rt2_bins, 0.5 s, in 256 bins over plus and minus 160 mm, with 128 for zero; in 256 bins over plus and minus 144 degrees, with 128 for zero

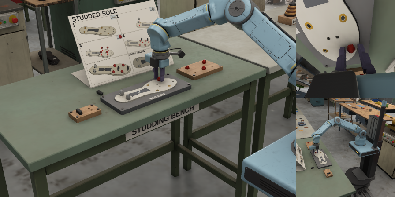R 710 89 919, 0 0 -100, 100 0 0, 26. Base. Camera -480 1065 1608, 71 -54 -45, -62 -79 -3

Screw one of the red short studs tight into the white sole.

0 132 126 128 128 128 145 255 128 128 128
